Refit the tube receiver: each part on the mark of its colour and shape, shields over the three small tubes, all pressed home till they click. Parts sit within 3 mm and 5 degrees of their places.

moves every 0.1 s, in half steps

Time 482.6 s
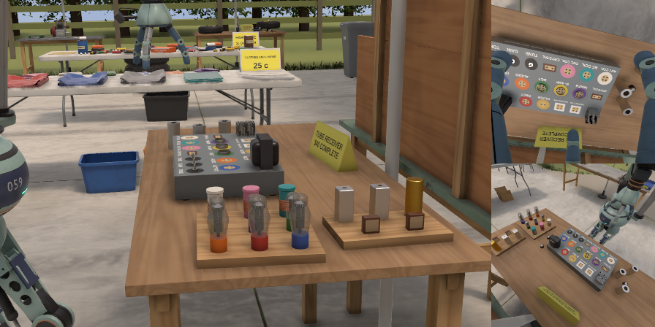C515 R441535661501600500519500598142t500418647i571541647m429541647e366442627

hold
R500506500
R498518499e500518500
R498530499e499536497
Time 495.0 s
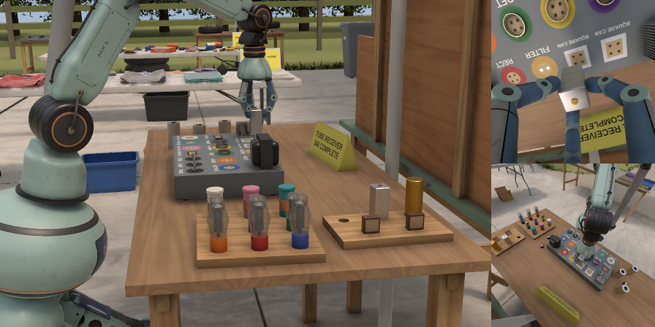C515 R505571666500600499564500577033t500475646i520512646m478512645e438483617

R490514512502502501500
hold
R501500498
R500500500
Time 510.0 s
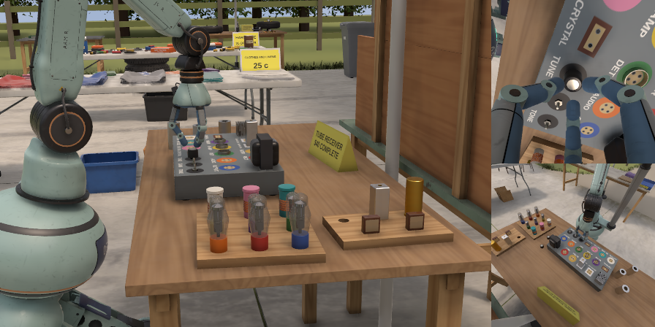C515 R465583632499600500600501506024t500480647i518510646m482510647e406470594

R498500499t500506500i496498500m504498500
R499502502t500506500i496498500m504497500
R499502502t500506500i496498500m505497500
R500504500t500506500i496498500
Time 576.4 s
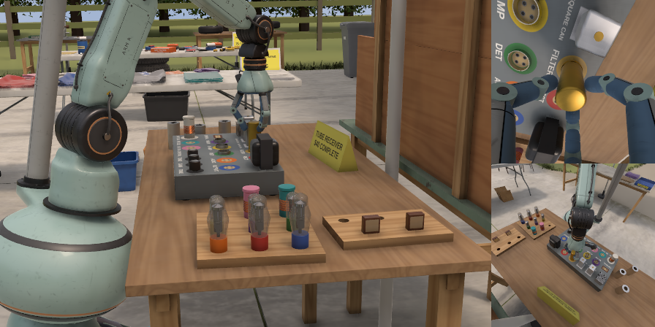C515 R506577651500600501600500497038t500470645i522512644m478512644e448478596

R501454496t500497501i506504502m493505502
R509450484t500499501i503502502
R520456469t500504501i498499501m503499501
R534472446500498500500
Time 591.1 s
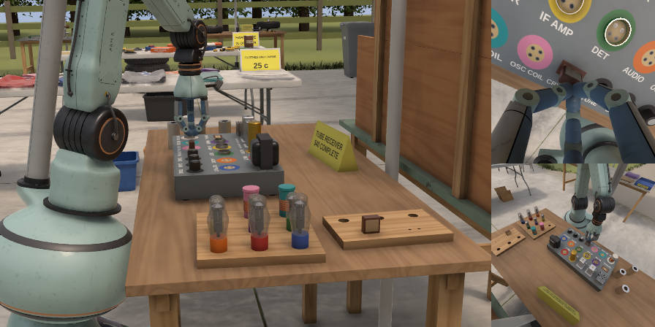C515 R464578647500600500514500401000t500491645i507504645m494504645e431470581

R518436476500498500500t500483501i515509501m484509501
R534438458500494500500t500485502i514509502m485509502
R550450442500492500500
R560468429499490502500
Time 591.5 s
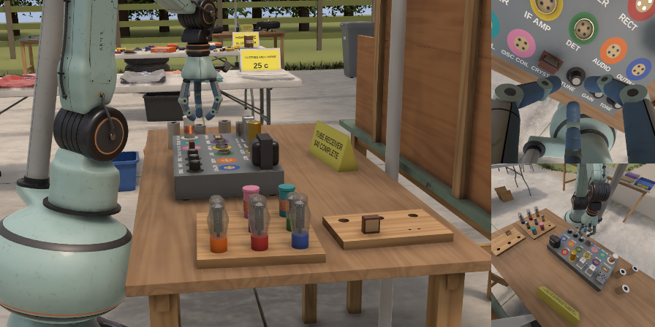C515 R472566637500600501519501402033t500475647i521512646m479512646e425469573

R567486421500490500500
R568498419498490499500
R568504419498488499500
R568510419498488499500
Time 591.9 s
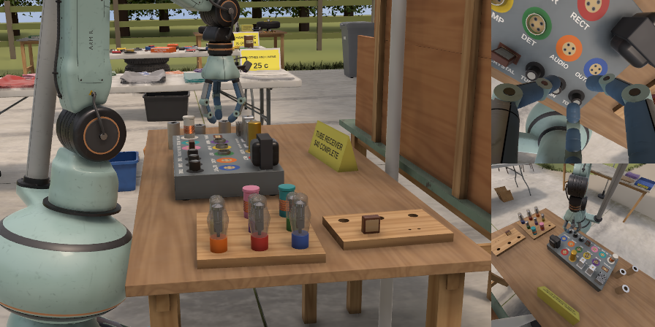C515 R486565619499600501527501404036t500474647i522513646m478513647e420469574

R568512419499490497500
R568512419499490497500
R568512419498488499500
R570512417498488499500
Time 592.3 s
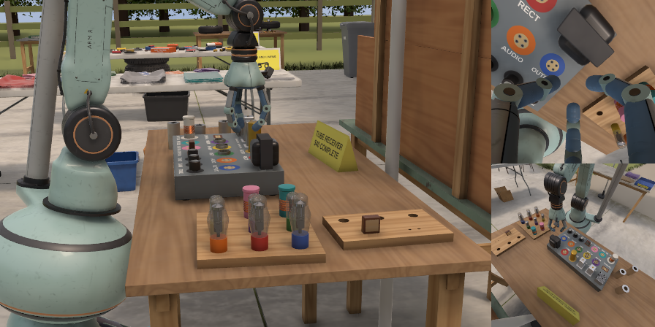C515 R501568601499600500534501406036t500474647i522513646m478513647e423469579

R570512419498490499500
R570512419498490499500
R570514419499488497500
R570514419499488497500
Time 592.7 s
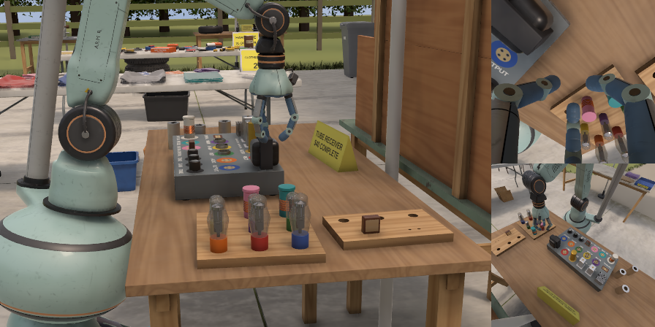C515 R515570584500600500542501409036t500474647i522513646m478513647e435471582

R568512419498490499500
R568512417500490500500
R570514417500488500500
R570514419499488497500
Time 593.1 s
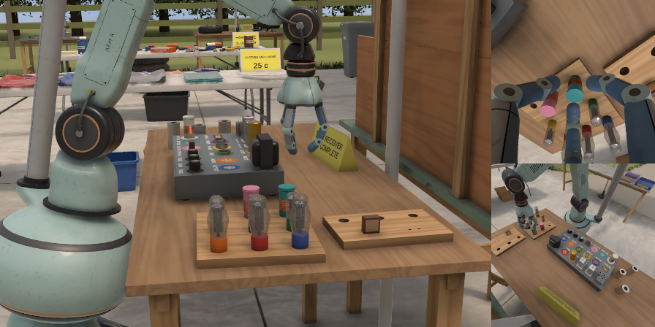C515 R530572566499600501549501413036t500474647i522513646m478513647e449475580

R570512417499490497500
R568512419498490499500
R568514419498490499500
R568516419499490497500
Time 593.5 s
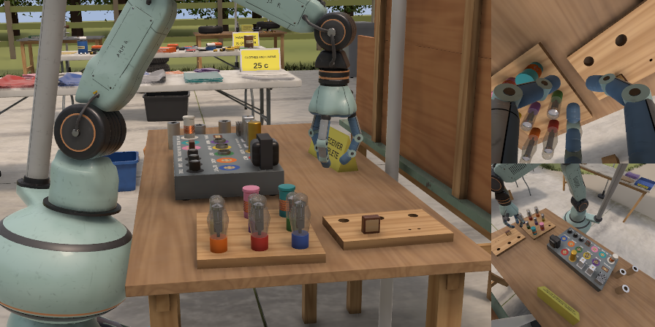C515 R544575548499600500555501417036t500474647i522513646m478513647e464482573

R568522419499490497500
R567530423501490498500
R560544431500490500500
R550554440498492499500
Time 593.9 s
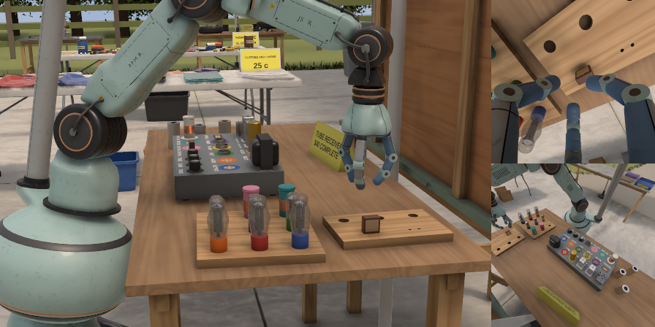C515 R558583532499600501561501421036t500474647i522513646m478513647e479494563

R531554462499494497500
R514546481
R504524495
hold
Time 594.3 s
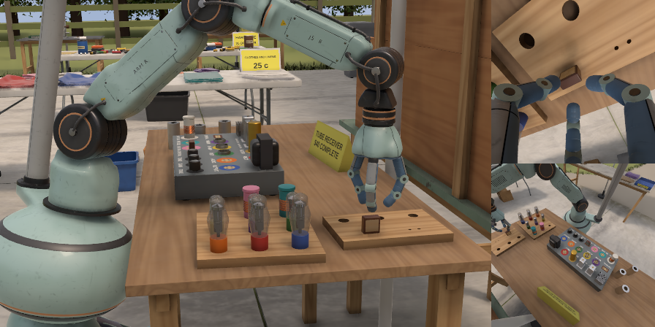C515 R561590528500600500563500422036t500474647i522513646m478513647e484500559

hold
R500500500
hold
R501508503
R501518503
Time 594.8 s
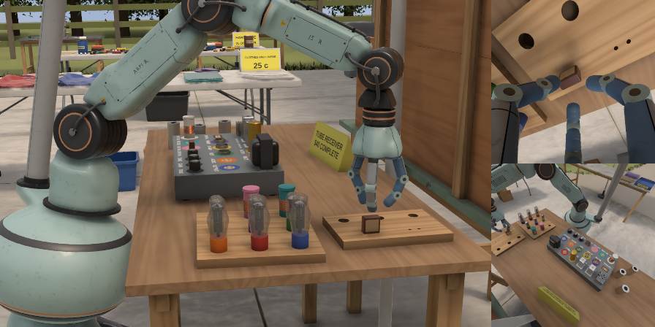C515 R561591528500600500563500422036t500474647i522513646m478513647e484500559

R501526503t500506500i496497500m504497500
R501530503499500502500
R499532502t500506500m504497500
R500530500t500502499m502499499
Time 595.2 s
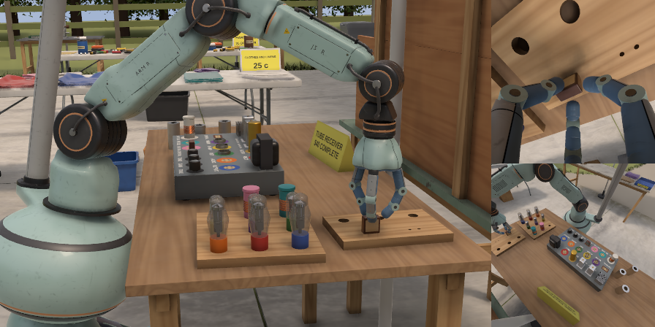C515 R561597529499600500563500422026t500480647i519511646m481511647e486502559

R500520500t500506497i493496497m507496497
R500510500t500503499i497499499m503499499
Rt500506498i492496497m508496497
Rt500509496i489494494m511494494
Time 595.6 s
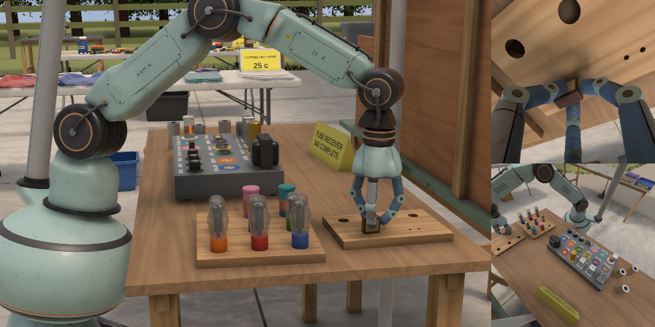C515 R561600529499600500563500422018t500484645i515509645m485509645e487503559

Rt500507497i492495496m508495496
Rt500507497m508495496
hold
Ri493496497m508494496
Rt500507497
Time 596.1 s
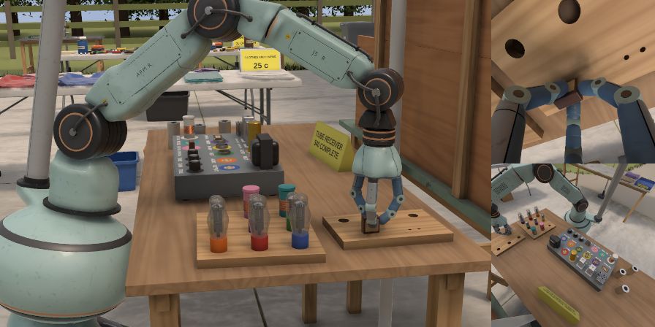C515 R561600529499600500563500422015t500485645i513508644m487508645e487503559

Ri492495496
Rt500508497m509493495
R500490500
R500474500t500508496i491495495
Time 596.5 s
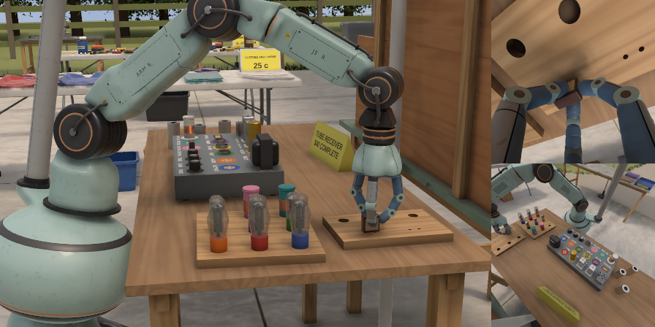C515 R561598529499600500563500422014t500485645i513507644m487508645e487503559

R499462510500496500500m510493494
R497460529500492500500t500509495m510492494
R493460556500488500500i491494495
R489464580500484500500m511492494
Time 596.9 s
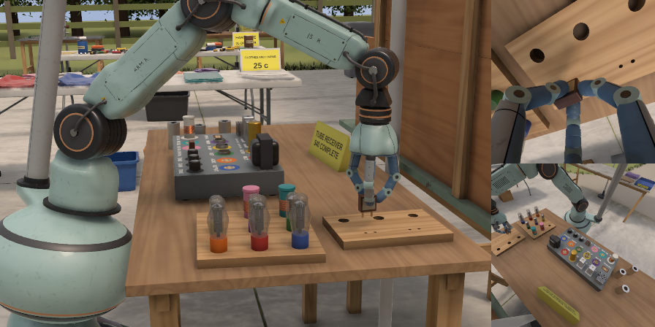C515 R560590537500600500568500427014t500486645i513507644m487508645e483498562

R484468596500478500500t500509496
R482472601500476500500t500510495i490494494m511491493
R481476601500478500500
R478478602502478501500
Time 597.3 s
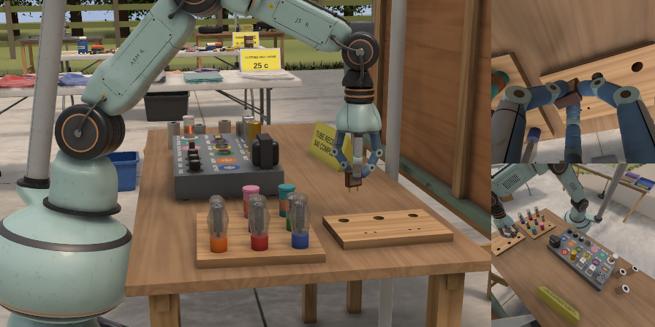C515 R556584559500600499580499439014t500486645i512507644m487508645e477491573

R477478600501476503500
R475478599501476503500
R472478600502476501500
R470478600500476500500
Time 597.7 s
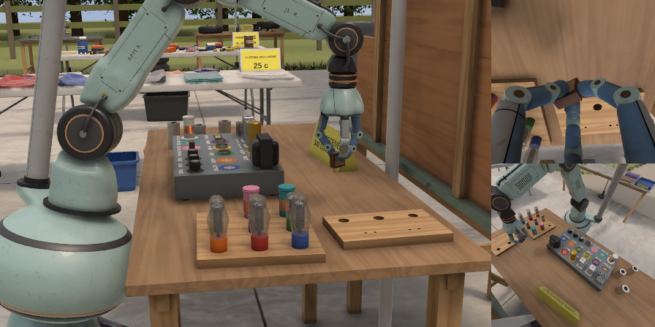C515 R551579581500600499589500455014t500486645i512507644m487508645e470487581

R469478597500476500500
R467478597502478501500
R465478596502478501500
R461478595502476501500
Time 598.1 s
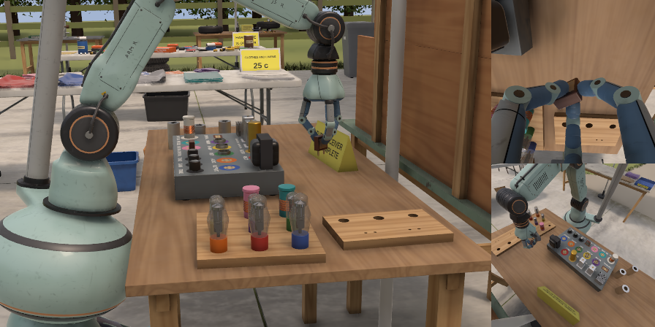C515 R543574602500600499596499471014t500486645i512507644m487508645e463483587

R460478594501476503500
R460478594501476503500i491494495m511491493
R458480594502476501500
R454478592502476501500
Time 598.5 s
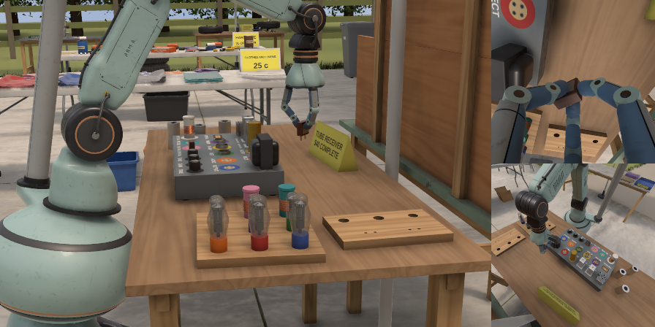C515 R534570623500600499599500489014t500485645i512507644m487508645e458481592

R453478590502476501500
R453478590500476500500
R448478591500476500500
R447478588502476501500
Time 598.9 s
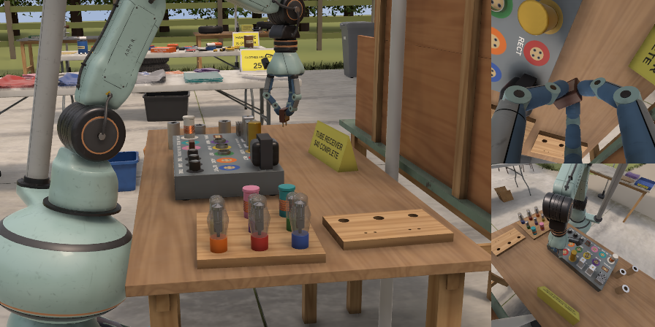C515 R523565643500600499600500507014t500485645i512507644m487508645e454480596

R445478587501476503500
R444478585501476503500
R443478587502476501500
R439478586502476501500
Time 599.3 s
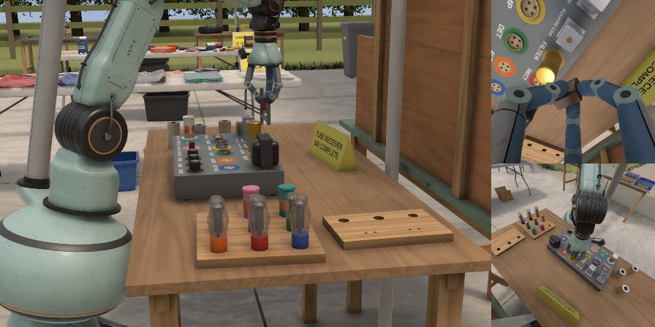C515 R511560662500600499597500525014t500486645i512507644m487508645e451480601

R439480581500476500500
R437480581500476500500
R434480582501476503500
R433486579501478503500
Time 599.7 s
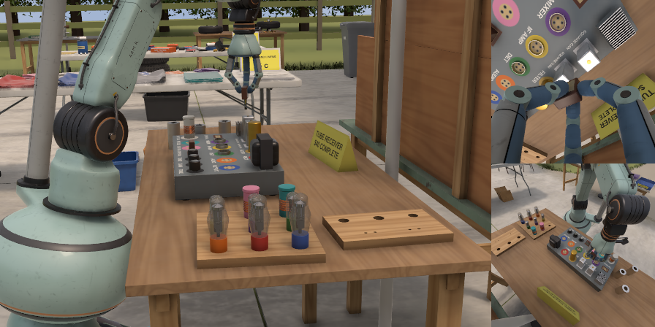C515 R497556679500600499591501542014t500486645i512507644m487508645e449482607

R431498577502478501500t500511494i492494496m511490493
R432514575502478501500
R437536566502480501500
R446562556500482500500
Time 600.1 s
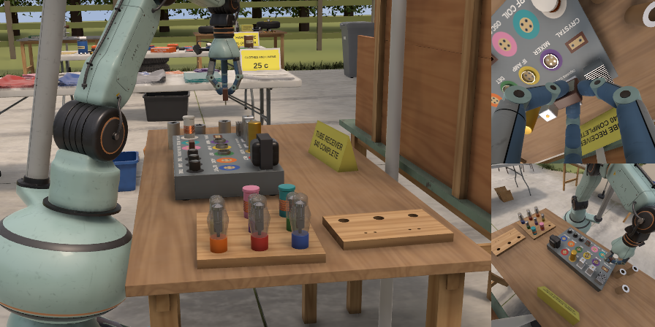C515 R483561695500600499583500556014t500486645i513507644m487508645e447485616

R460580540500486500500
R473594527501490503500
R485586514
R494564505
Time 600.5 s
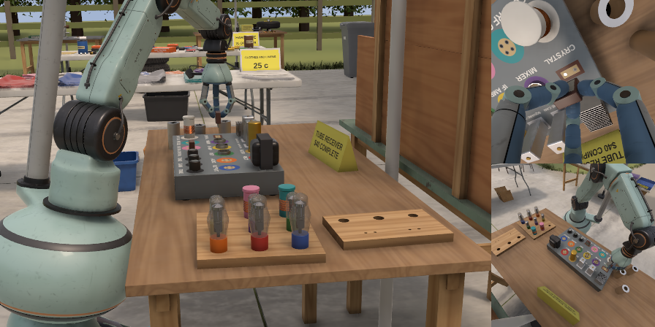C515 R478579700499600499580501560014t500486645i513507644m487508645e447490623

R497540501
R500518500
hold
hold
hold
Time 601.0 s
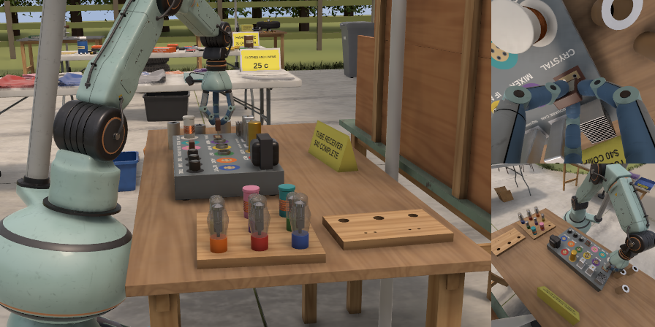C515 R478583700499600500580501560014t500486645i513507644m487508645e448491624

hold
R500500500498498499500
R500502500
R499502502497498501500
R500502500496498501500
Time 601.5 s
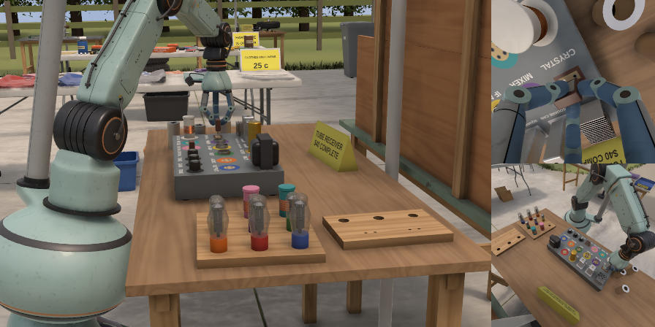C515 R478583700499600498579502561014t500486645i513507644m487508645e448492625

R500504500
R500506500
R500508500
R500510500
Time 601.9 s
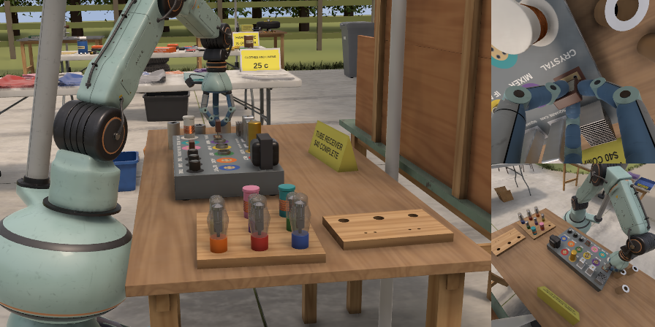C515 R478584700499600497579502562014t500486645i513507644m487508645e448492626

R500510500
R500510500
R500510500
R500510500
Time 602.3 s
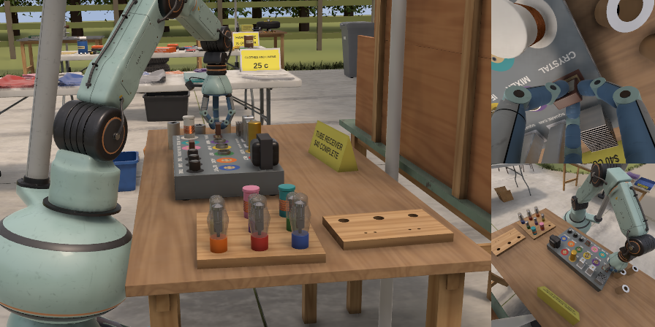C515 R478586700499600497579503562014t500486645i513507644m487508645e449493626

R500510500
R500508500
hold
Rt499512494i493495496m511489493
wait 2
